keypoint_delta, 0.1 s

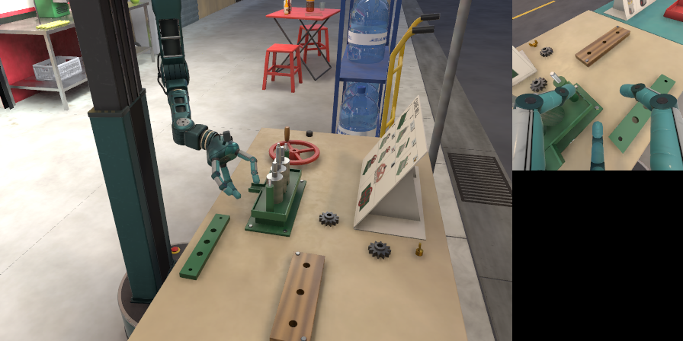R -57 591 947, 44 62 -65, -87 46 -15, 78, tips 0 -47 152, 41 24 152, -41 23 152. Base. Camera 719, -1 49 87, 100 2 0

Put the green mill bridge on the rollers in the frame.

R472520471480505476467504501t500500500i500500500m500500500 B500500500
